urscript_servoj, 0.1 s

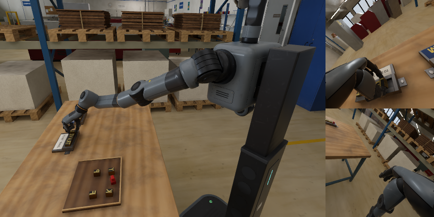R joints 2 -1 -1 144 -2 -108 0, 431 -259 1064, 0 0 -100, 100 0 0, 96, tips 17 -13 122, 29 106 123, 6 107 125, -18 107 121. L joints 48 35 -33 25 16 -59 84, 667 569 865, 2 2 -100, -24 -97 -2, 10, tips 18 -28 123, 25 -64 125, 6 -45 63, -14 -43 56. Torso joints 740. Base. Camera -327 781 1445, 68 -60 -43, -65 -76 2
servoj([0.0304, -0.0178, -0.0225, 2.5088, -0.0346, -1.8925, 0.0044]) # right
rq_move(0) # right
set_thumb([0.017, -0.013, 0.122]) # right
set_index([0.029, 0.106, 0.123]) # right
set_middle([0.006, 0.107, 0.125]) # right
set_ring([-0.018, 0.107, 0.121]) # right
servoj([0.8321, 0.6102, -0.5814, 0.4374, 0.2756, -1.0352, 1.4720]) # left
rq_move(229) # left
set_thumb([0.018, -0.028, 0.123]) # left
set_index([0.025, -0.064, 0.125]) # left
set_middle([0.006, -0.045, 0.063]) # left
set_ring([-0.014, -0.043, 0.056]) # left
set_torso([0.740])
set_base([0.000, 0.000, 0.0000])

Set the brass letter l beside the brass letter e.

servoj([0.0295, -0.0179, -0.0237, 2.5107, -0.0355, -1.8932, 0.0047]) # right
servoj([0.8221, 0.6125, -0.5787, 0.4435, 0.2729, -1.0304, 1.4755]) # left
rq_move(255) # left
set_thumb([0.021, -0.042, 0.119]) # left
set_index([0.024, -0.050, 0.120]) # left
set_ring([-0.013, -0.043, 0.056]) # left
set_base([0.000, 0.000, -0.0002])
